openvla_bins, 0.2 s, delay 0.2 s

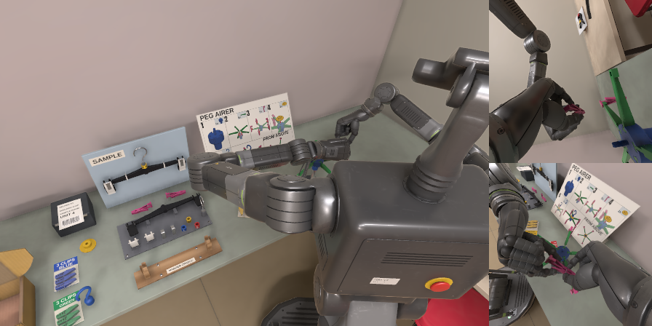R 368 -70 1092, -9 95 31, -86 -23 45, 2, tips 16 36 124, 15 61 126, 7 45 62, -10 43 56, -22 42 51. L 350 -52 1063, 45 -26 86, -89 -18 41, 8, tips 15 -29 124, 16 -60 125, 7 -44 64, -10 -41 57, -21 -41 52. Base. Camera 1709, 1 -73 -68

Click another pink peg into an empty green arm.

128 128 128 128 128 128 15 128 126 128 128 130 128 128 128 128 128 128 128 128 128 128 128 128 128 128 128 128 0 128 128 128 128 129 128 128 128 128 128 128 128 128 128 128 128 128 128
